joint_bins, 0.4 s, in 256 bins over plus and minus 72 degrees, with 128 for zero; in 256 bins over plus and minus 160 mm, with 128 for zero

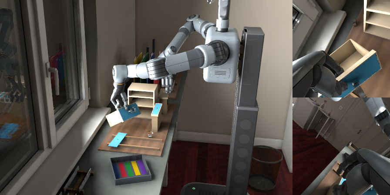R joints 66 84 -87 140 123 -29 -62, 330 -67 217, -5 25 -97, -17 95 26, 25, tips 17 26 124, 25 67 125, 6 67 125, -13 40 66. L joints 70 50 -83 95 79 -69 34, 551 123 161, -49 24 -84, -75 38 54, 4, tips 17 -38 122, 25 -60 124, 6 -58 125, -14 -42 56. Torso joints 719. Base. Camera 99 1905 967, 17 -91 -37, -98 -18 1

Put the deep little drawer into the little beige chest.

128 128 128 128 128 128 128 66 128 128 128 128 128 128 128 128 128 128 128 128 122 132 127 137 121 154 89 0 127 128 129 128 129 128 128 128 128 128 128 128 128 128 128 128
